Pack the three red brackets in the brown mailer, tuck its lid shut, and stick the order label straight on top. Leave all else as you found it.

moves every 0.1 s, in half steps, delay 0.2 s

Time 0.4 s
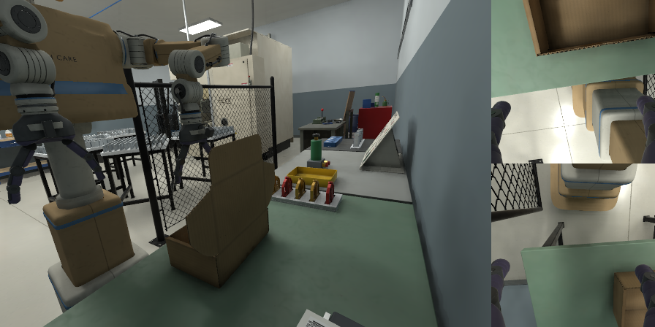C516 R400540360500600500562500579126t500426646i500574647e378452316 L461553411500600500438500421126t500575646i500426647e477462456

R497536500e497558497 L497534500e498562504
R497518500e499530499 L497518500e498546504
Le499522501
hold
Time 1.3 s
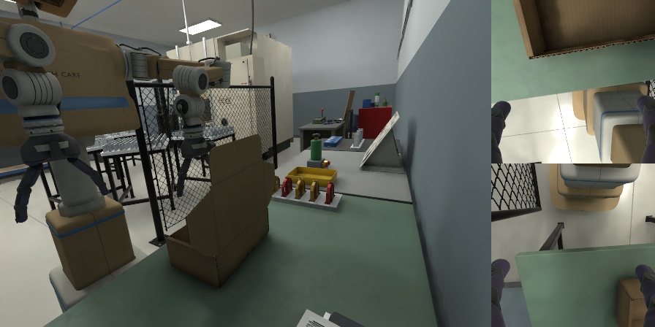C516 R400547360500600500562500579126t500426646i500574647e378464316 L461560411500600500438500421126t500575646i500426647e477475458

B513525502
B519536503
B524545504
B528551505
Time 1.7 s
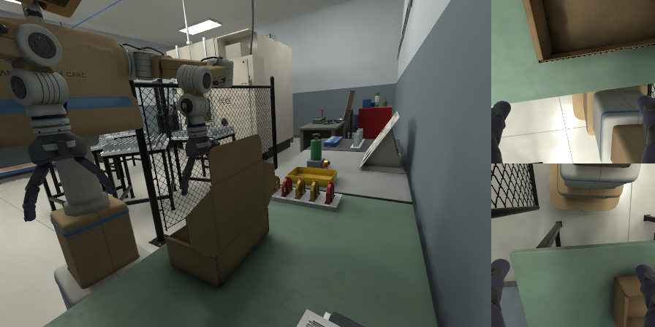C516 R407547363500600500562500579126t500426646i500574647e388464321 L468560414500600500438500421126t500575646i500426647e486475463

B529553505
B527550504
B524545504
B520537503
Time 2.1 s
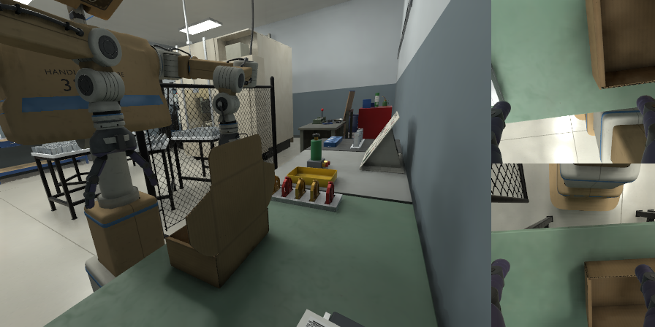C516 R432547374500600500560500580126t500426646i500574647e413464331 L492561426499600500440500420126t500575646i500426647e509475475

B514526502
R492498497 B507513501
hold
hold
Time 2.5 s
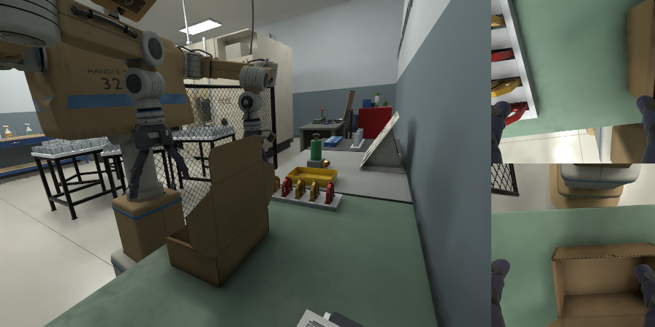C516 R447547381500600500560500580126t500426646i500574647e425464336 L506561434499600500440500420126t500575646i500426647e520475480

hold
hold
hold
hold
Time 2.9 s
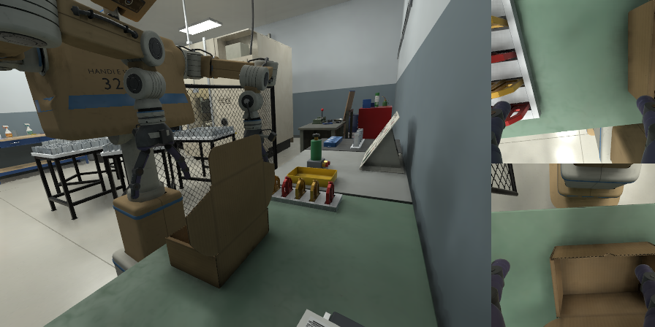C516 R446547381500600500560500580126t500426646i500574647e425464337 L505560434500600500440500420126t500575646i500426647e521475481

hold
hold
R498496491500496497500t500508500i500492500 L503496500500496500500t500492500i500508500
R500492482500490497500t500512500i500488500e488482484 L514494504499488501500t500488500i500512500e504486510
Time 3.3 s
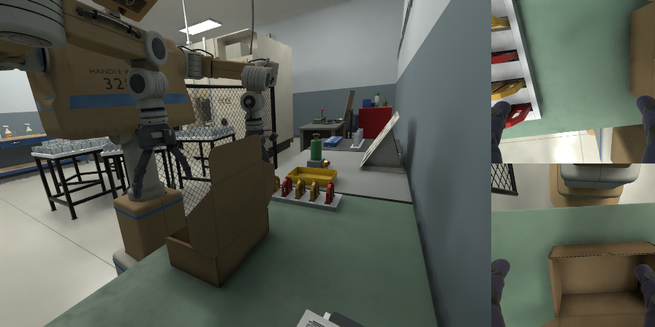C516 R446547381500600500560500580126t500426646i500574647e425464336 L506560434500600500440500420126t500575646i500426647e520475481

R502486466500480494500t500511500i500489500e478466472 L525492507497480503500t500489500i500511500e505480514
R503482455500474492500t500509499i500490499e467458460 L534492508496474501500t500491500i500511500e506474522
R503480444502470490500t500506500i500489500e455464452 L542490508496468501500t500493500i500511500e504476523
R503480441502468490500t500505500i500489500e450482450 L543488510496464504500t500495500i500511500e504474523
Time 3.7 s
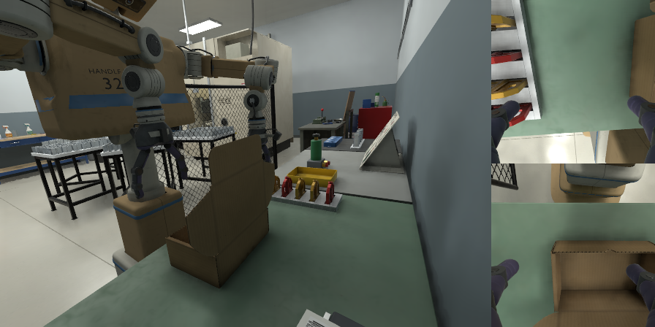C516 R447545376503600500551498586108t500438646i500562647e421458331 L510560435498600499449498414108t500563646i500438647e522471484

R503480438502466490500t500506500i500488500 L546488510496464504500t500495500i500511500e503478521
R502480439502466490500t500507500i500489500 L546490510494466503500t500494500i500511500e502488523
R503478438501466489500t500507500i500489500 L546490510494464503500t500493500i500511500
R505478439501466489500t500508500i500488500 L546488513496464501500t500492500i500511500
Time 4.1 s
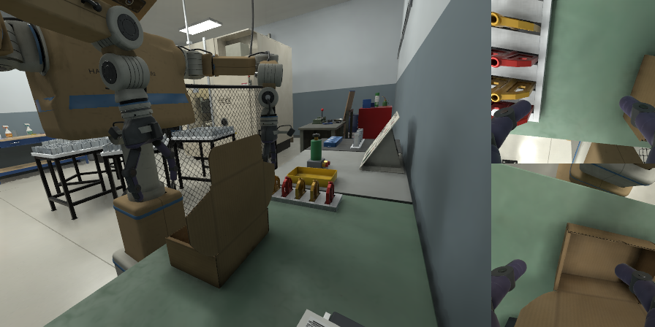C516 R449542363510599503529494596087t500445646i500548647e409455320 L520558437497600495473494404088t500555646i500451647e522467490

R505480439501468489500t500508500i500488500 L545488511496464501500t500492500i500512500
R505480439501468489500t500508500i500488500 L546490510496464504500t500492500i500512500
R506480441502466490500t500508500i500489500 L545490508496464504500t500492500i500512500
R510480443502466490500t500508500i500495500 L545490505496464501500t500493500i500506500
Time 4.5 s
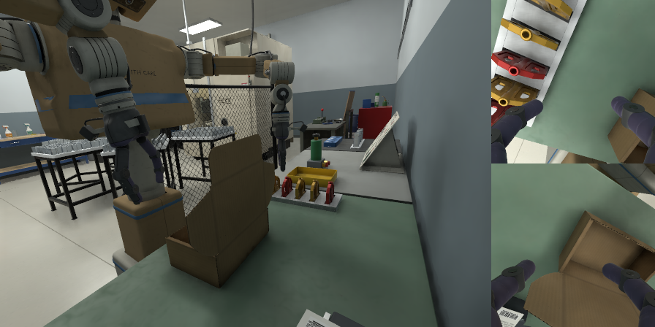C516 R450537350517598508504492600064t500455646i500535647e397453313 L531556439497599490500490400065t500546646i500464647e522467494

R514480444501466489500t500512500i500495500 L545490503496464501500t500489500i500506500
R517478447501466489500t500512500 L544490501496466501500t500488500i500504500
R521478449501466489500t500503499i500493498 L544490498496464501500t500488500
R524480449501466489500t500512496i500479493 L547490496494464503500t500492498i500513496
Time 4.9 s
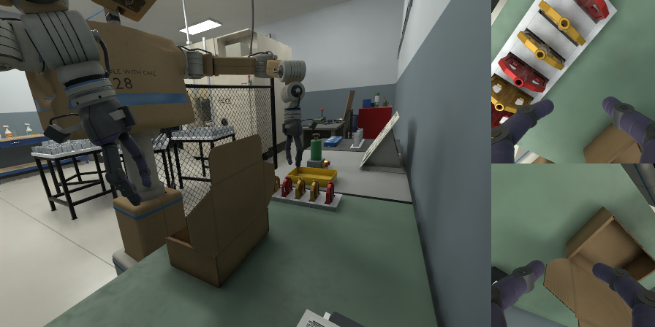C516 R453533338521597514478491597044t500467646i500527647e389452310 L541555439497599486527488404045t500535647i500473647e522467495

R524480449501466489500t500505499i500494499 L546490494496464504500t500496500i500501500
R525478450501468489500t500514497i500486495 L544490495497464503500i500499500
R525478450501468489500t500498502i500512503 L544488495496464501500
R525480450501466489500t500496502 L546488497496464501500
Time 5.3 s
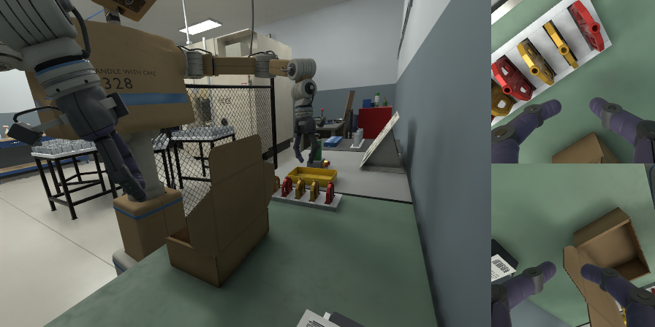C516 R459529327524595521454492588021t500477644i500514644e389451310 L552553438498598483552486416028t500525646i500480646e522467491

R524480452501466489500i500513504 L543490497496466501500
R524482452501468489500 L543490497496466501500
R524490457501470489500 L541496495496466501500
R522504464499474490500 L534506496496470501500
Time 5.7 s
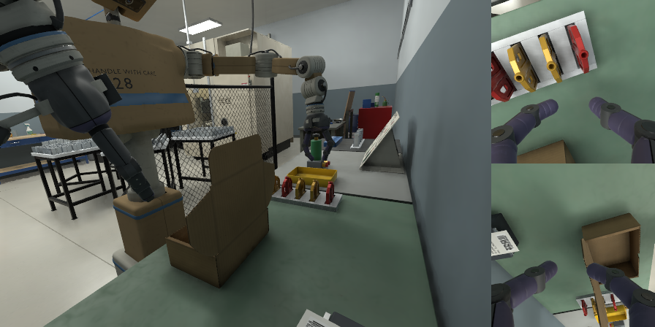C516 R465525316525592529433496574033t500475646i500524646e396449313 L562552437501598479572485433031t500525646i500477646e522467485

R518536481499480493500 L523524498497480500500
R516566499499488496500 L511542501500488500500
R512590513 L503554500500494500500
R509592519499500499500 L496556501
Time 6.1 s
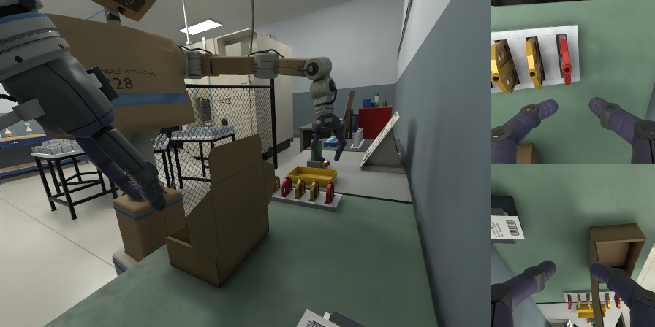C516 R471530309525591534420499561035t500474646i500525647e407454319 L570556436504597477584485448031t500525646i500477646e520472473

R505576517 L493544501
R501548513 L493528504500500497500
R497522508 L493510504
hold
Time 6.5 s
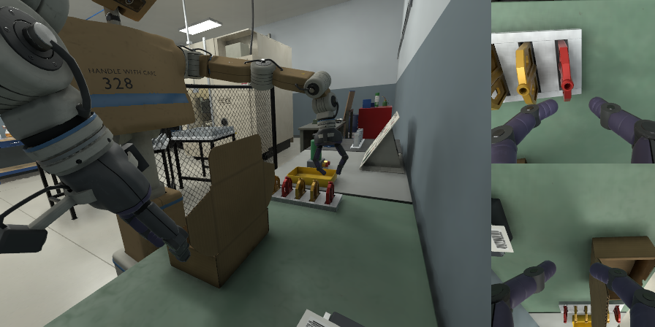C516 R473548312525590534420500560035t500474646i500525647e410464321 L571567436503597478585485449031t500525646i500476646e516479467

hold
hold
hold
hold
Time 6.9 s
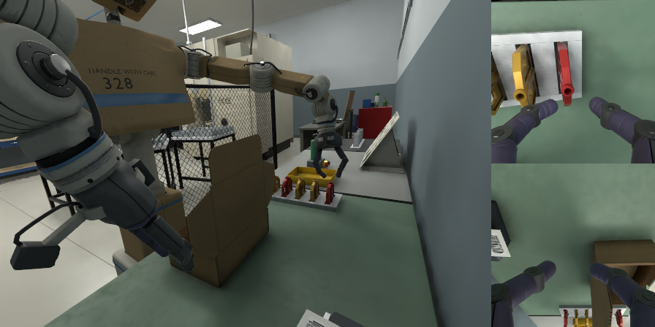C516 R473550312525591534420500560035t500474646i500525647e410465321 L571568436504597478585485449031t500525646i500476646e516480467

R494496505
R493494507
R491494505
hold
hold
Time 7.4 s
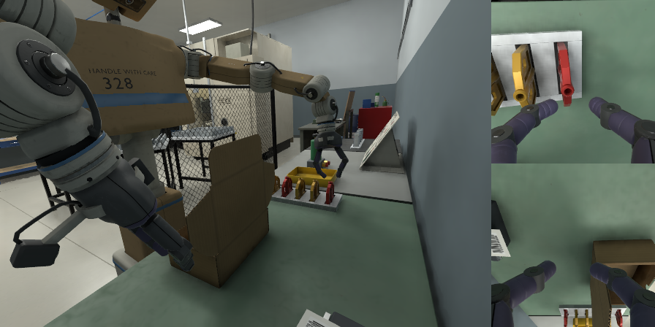C516 R473549313525591534420500560035t500474646i500525647e409464320 L571568436504597478585485449031t500525646i500476646e516480467

hold
L491508505t500499499i500501500
L491520505500502500500
L491530505t500499500
L491534505
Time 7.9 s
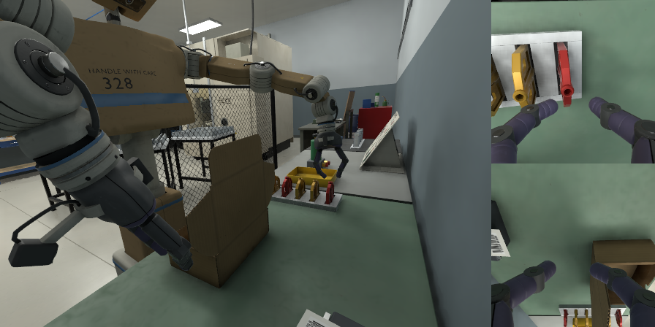C516 R473549313525591534420500560035t500474646i500525647e409464320 L571570436504597478585485449031t500524646i500477646e515482466

L493530504499500499500
L493520504
hold
L491498502
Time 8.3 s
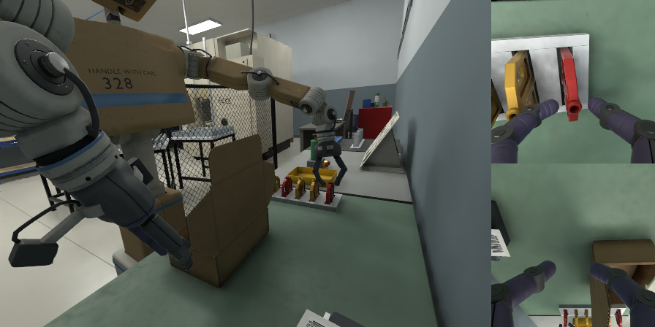C516 R473549313525591534420500560035t500474646i500525647e409464320 L571577436504597478584485448029t500524646i500477646e513488466

hold
hold
hold
hold
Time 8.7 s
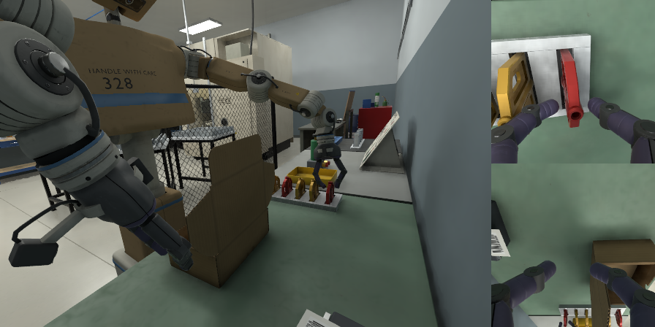C516 R473549313525591534420500560035t500474646i500525647e409464320 L571578436504597477584485448029t500524646i500477646e513488466

Lt500494500i500504500
hold
Lt500494500i500504501
Lt500494500i500504501
Lt500494500i500505500
Lt500494500i500506500
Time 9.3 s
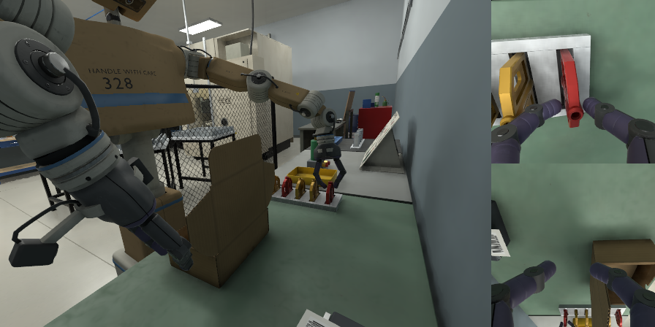C516 R473549313525591534420500560035t500474646i500525647e409464320 L571578436504597477584484448019t500517646i500481647e513488466

Lt500499499i500503499
Lt500488494i500519491
Lt500476487i500535480
Lt500468480i500544469
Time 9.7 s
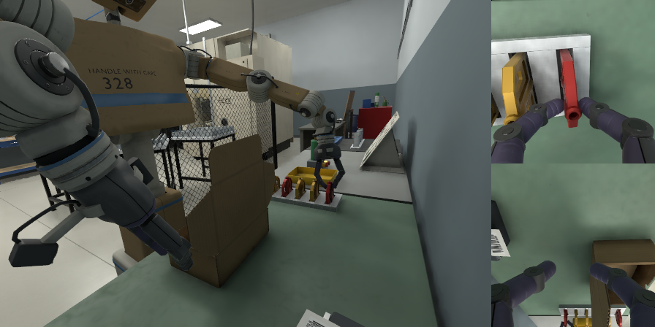C516 R473549313525591534420500560035t500474646i500525647e409464320 L571578436504597477584484448014t500514647i500484647e513488466

L493494504t500475486i500534480
Lt500482490i500525487
Lt500487494i500517493
Lt500486493i500519491
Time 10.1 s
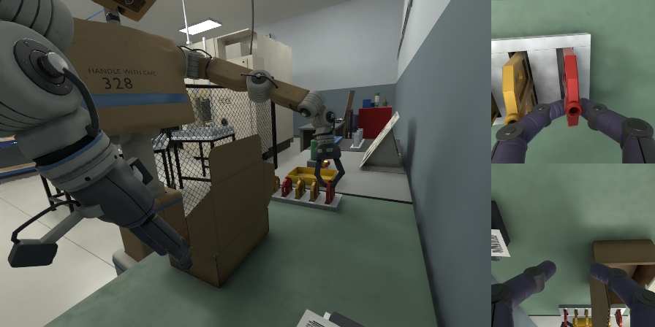C516 R473549313526591534420500560035t500474646i500525647e409464320 L570578436504597477584485448005t500510645i500489645e513488466

Lt500482491i500524488
L494492505t500478488i500530483
L494484505t500475485i500534479e508486506
L493468504t500476486i500533480e516468515
L490450501t500481490i500526486e523452520
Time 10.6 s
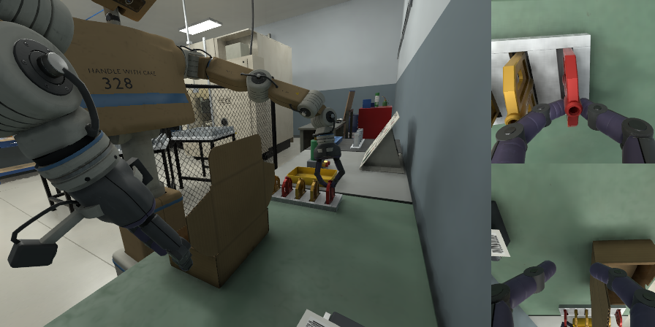C516 R473549313525591534420500560035t500474646i500525647e409464320 L571577436504597477584485448005t500510645i500489645e514487467

L485430492t500479488i500530483e527438530
L475412484t500476486i500534480
L465412470t500473483i500537475
L452424449t500472482i500539474
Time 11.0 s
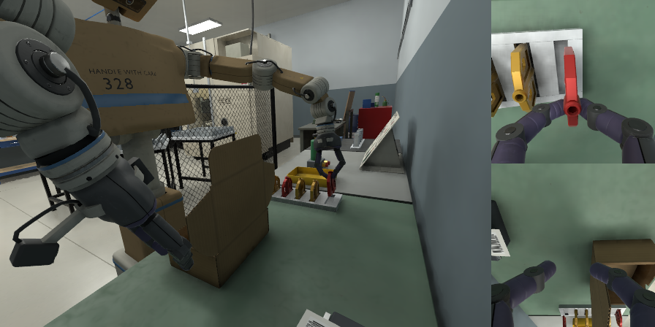C516 R473549313525591534420500560035t500474646i500525647e409464320 L569565434505597477584484449004t500510645i500489645e520473475

R494498503 L435446443
L422466449499502501500
L407480468497502497500
L395490497496500496500
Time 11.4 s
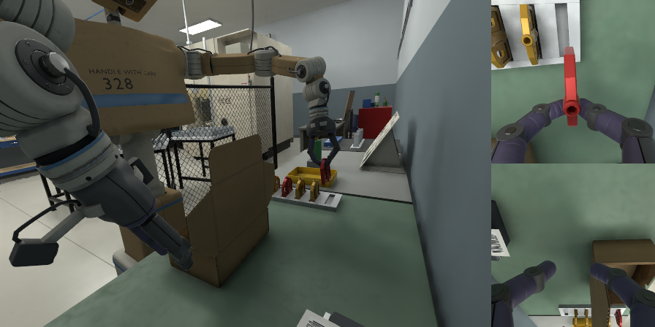C516 R473549313525591534420500560035t500474646i500525647e409464320 L557553423505597477584483448004t500509644i500489645e522465480

L384494515495500494500
L383496522495500494500e500506548
L383498522495500494500e499504535
L381500523495502494500e499504520
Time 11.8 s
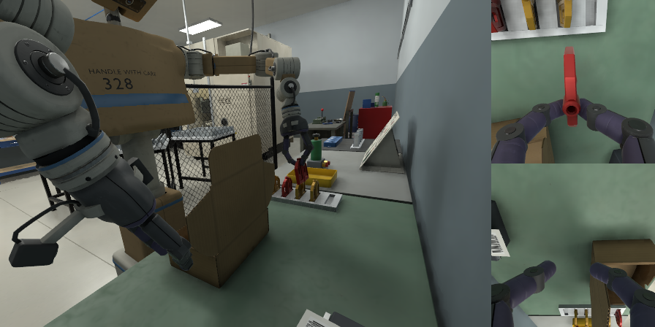C516 R473549313525591534420500560035t500474646i500525647e409464320 L535552424511596474583477449004t500509644i500489645e522466493

L388502509495502494500
L399504489493500493500
L413506460492500488500e496516415
L426510432491500484500e488516379
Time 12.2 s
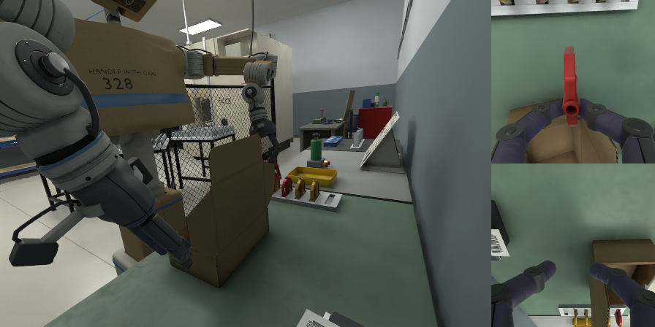C516 R473549313525591534420500560035t500474646i500525647e409465320 L511552425517594469581469450003t500509644i500489645e522468492

L433512413490500482500e471520360
L436512404488500481500e458520357
L439512402488500481500e439508356
L444512410488500481500e428502371
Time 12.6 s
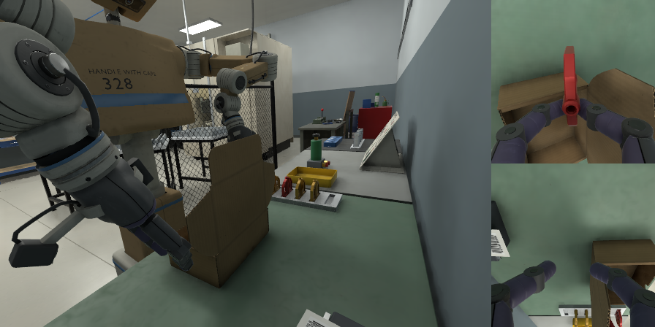C516 R473549313525591534420500560035t500474646i500525647e409465320 L497555408528588462576455453003t500509644i500489645e516472464

L454508428491500484500e429498400
L467504451492500488500e446496433
L483500475
L493498493497500497500
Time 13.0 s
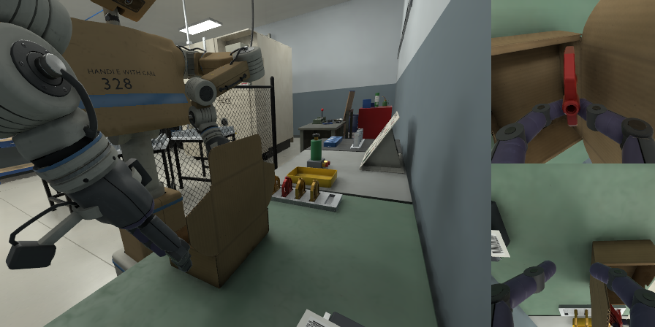C516 R472550312526591534420500560035t500474646i500525647e409465320 L488558391538581456570444457003t500509644i500489645e502472441

hold
L500496503
hold
L500506503
